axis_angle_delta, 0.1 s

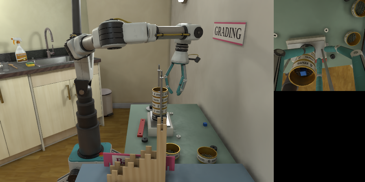R 556 -350 230, -10 -6 -99, -60 -79 11, 28, tips 0 -21 200, 18 10 200, -18 10 199. Base. Camera 356 -1303 569, 0 95 -33, 100 -1 -2

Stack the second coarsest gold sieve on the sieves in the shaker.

position: 0.7 -5.1 -4.7; rotation: 0.36 -0.89 -0.27 1.8; gripper: 3.2; thumb: 0.0 -0.2 0.0; index: 0.2 0.1 0.0; middle: -0.2 0.1 0.0
base: 0.0 0.0 0.0
